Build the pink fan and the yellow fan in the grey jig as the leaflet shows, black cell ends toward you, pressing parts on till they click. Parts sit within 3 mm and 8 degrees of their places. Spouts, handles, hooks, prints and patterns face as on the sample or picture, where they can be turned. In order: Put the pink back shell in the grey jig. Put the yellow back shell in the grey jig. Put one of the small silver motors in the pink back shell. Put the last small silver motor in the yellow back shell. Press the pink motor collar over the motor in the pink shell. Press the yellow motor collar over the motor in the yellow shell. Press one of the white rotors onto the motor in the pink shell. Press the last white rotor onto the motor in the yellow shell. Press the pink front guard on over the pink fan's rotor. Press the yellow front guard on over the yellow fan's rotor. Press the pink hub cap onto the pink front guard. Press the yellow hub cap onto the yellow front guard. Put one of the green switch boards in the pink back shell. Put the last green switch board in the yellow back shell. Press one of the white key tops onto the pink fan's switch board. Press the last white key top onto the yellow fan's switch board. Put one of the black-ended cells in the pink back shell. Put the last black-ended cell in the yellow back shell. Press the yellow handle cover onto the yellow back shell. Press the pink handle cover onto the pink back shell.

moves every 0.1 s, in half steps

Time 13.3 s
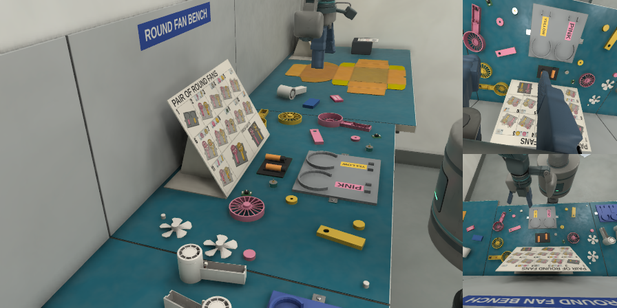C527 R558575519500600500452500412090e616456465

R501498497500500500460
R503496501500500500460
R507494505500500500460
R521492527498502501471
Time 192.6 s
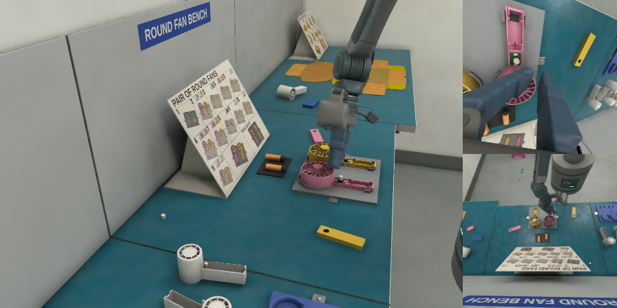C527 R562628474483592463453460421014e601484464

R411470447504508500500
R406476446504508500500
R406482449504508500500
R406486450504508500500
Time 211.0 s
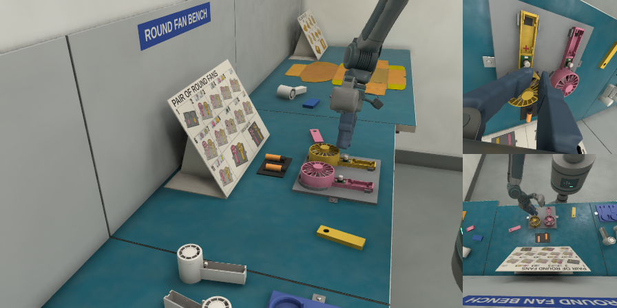C527 R577632507480591464457459420014e613495480

R408464493507490496500
R396480490507490496500
R391492491507490496500
R390504492508490498500
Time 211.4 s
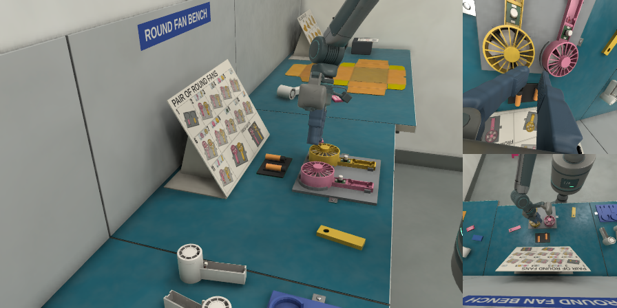C527 R553627506487594468462465414021e600495473

R392514493508490499500
R402526494506492500500
R415540493506492500500
R441544492504494500500
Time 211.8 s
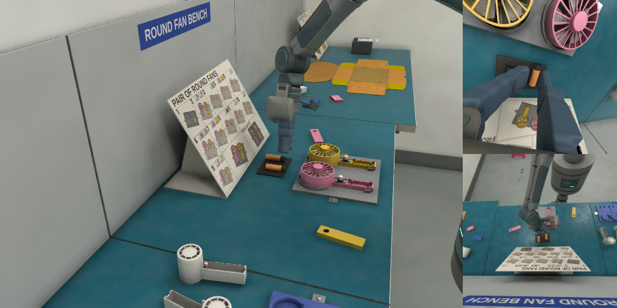C527 R533634505491595471467470411021e588506471

R471536496
R493520498
R500506500
R501500497
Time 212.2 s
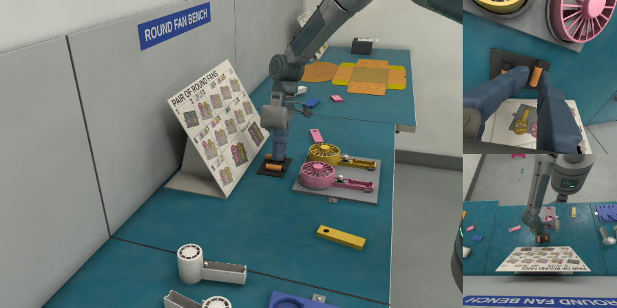C527 R531638505490595471468470410021e585511471

hold
hold
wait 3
R498502494
R493508486
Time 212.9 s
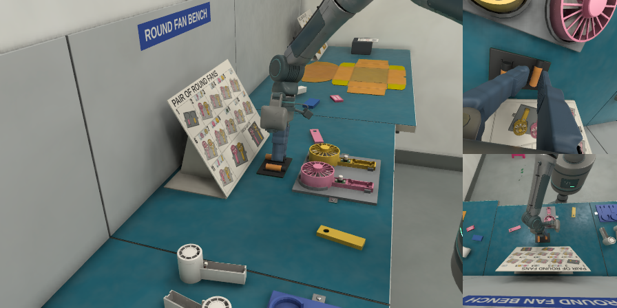C527 R530639504490595471468470410021e585511471

R490514482502502499500
R490516484
R495516491
R499518496
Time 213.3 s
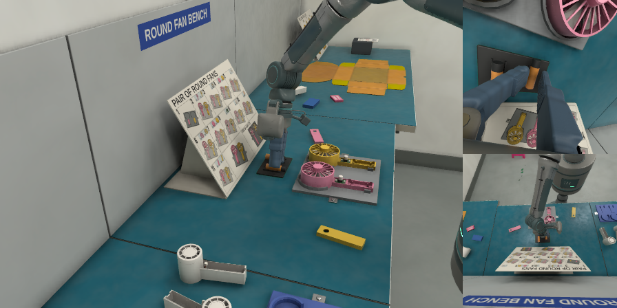C527 R529643502490596472467471410021e582513470

R501516497
R501512497
R501504497
hold
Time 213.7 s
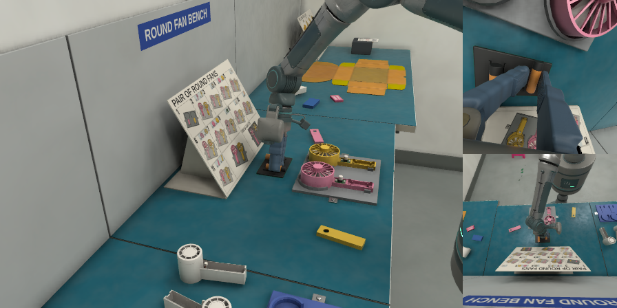C527 R529646502490596472467470410021e582516471

R501498497500500500495
R501500497
R501502497
hold
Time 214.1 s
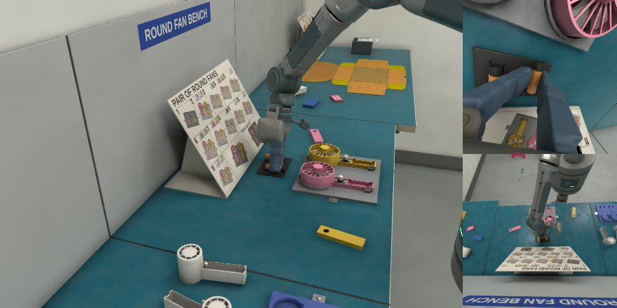C527 R529646502490595472467470410016e582516471

R501500497500500500492
R501500497500500500492
R501500497500500500492
hold
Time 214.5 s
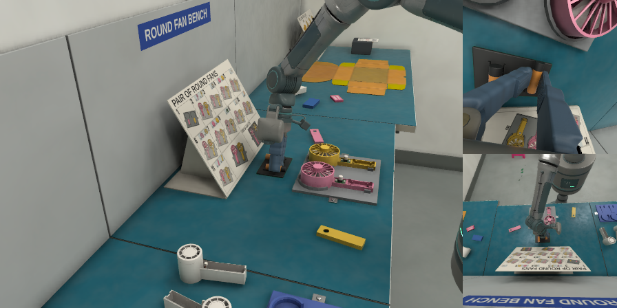C527 R529646502490595471467470411016e582516471

hold
hold
hold
hold
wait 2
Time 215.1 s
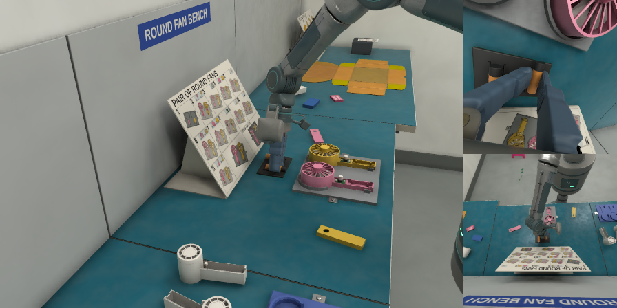C527 R529646502490595471466469411016e582517471

R501496497
R501490497
R505470496
R514438491
R532416482
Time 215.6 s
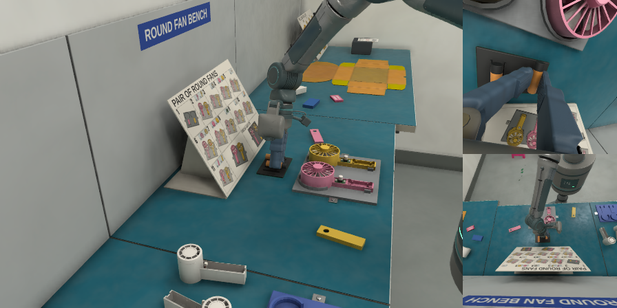C527 R530641501490595472467470411014e583511470

R554424472500500500504
R570442464
R580456456
R586470451
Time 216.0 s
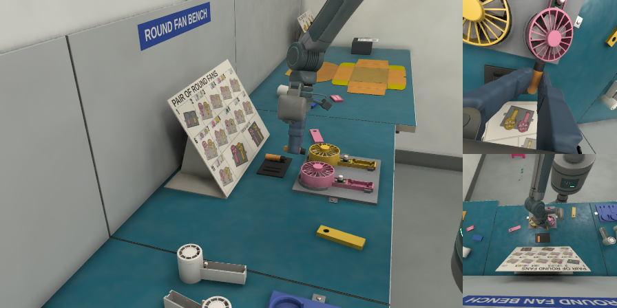C527 R543628495489596472467470410014e592493465

R591478452
R593490451
R593498451
R590510450
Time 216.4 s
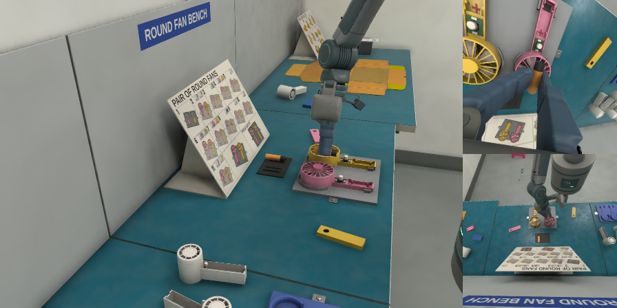C527 R560625486489595472467470411014e600482463

R589520452499500496500
R582532455
R567546462
R548548474
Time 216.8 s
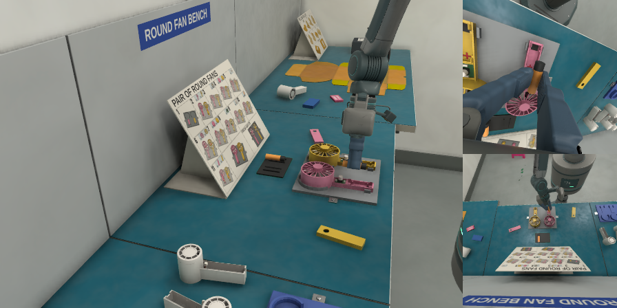C527 R579632476490595472466470411014e605482465

R525536487
R509520495500500500500
hold
hold
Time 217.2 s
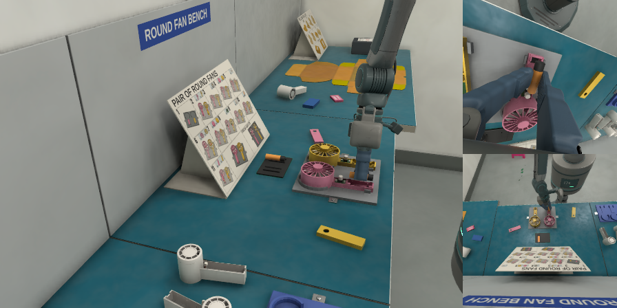C527 R582638475490595471466470411014e605485468

hold
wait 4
R501500497
R503502497501500504500
R504506499
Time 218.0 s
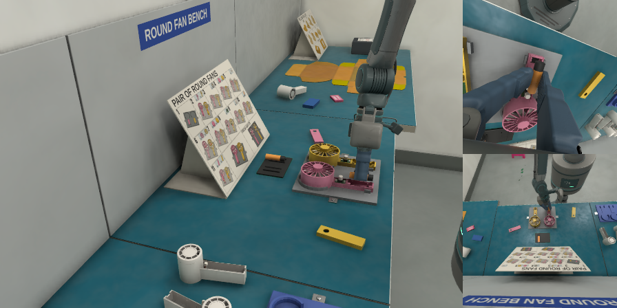C527 R582638475490595471467470411014e605486469

R502512499
R499516498
R499512498
R501506497
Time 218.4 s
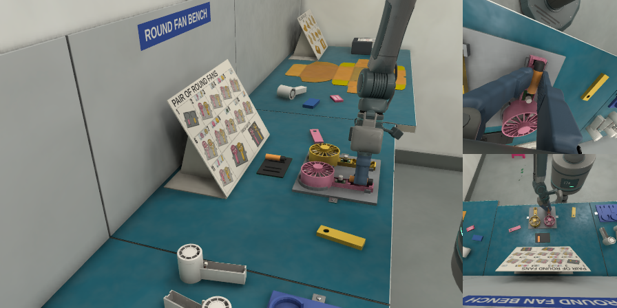C527 R582641475489595472467470411014e604488470

R501506497
hold
hold
R501498497
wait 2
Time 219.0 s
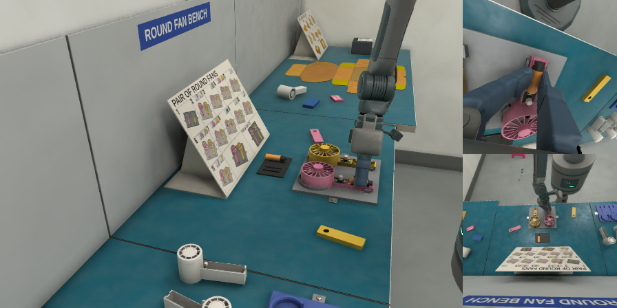C527 R582643475489595472467470411014e604489471

R501498497500500500510
R501498497500500500505
hold
hold
